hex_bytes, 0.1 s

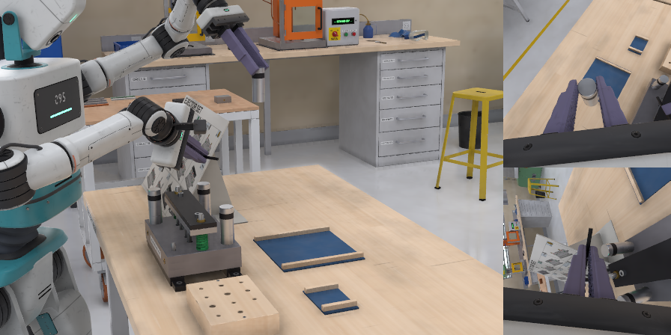R -123 408 1591, 32 51 80, -25 86 -44, 5. L 7 237 1734, 55 74 -38, -56 0 -83, 29. Base. Camera 636, -1 27 96, 100 3 0

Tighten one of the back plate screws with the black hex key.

7E289686B8047F17C0FF1800800800800800800FFF800800800
